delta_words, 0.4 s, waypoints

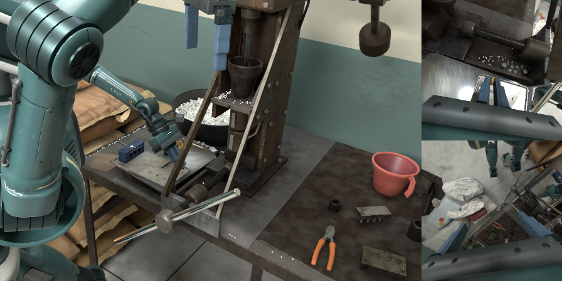R 2 204 663, 0 100 0, -41 0 91, 110. L -56 718 1101, 54 78 -30, -48 0 -88, 9. Base. Camera 800, 3 49 87, 100 -6 0

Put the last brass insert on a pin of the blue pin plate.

R right 0 L left 29 up 5 away 19 tipaway 4 ccw 19 tipleft 12 close 9 B500500500
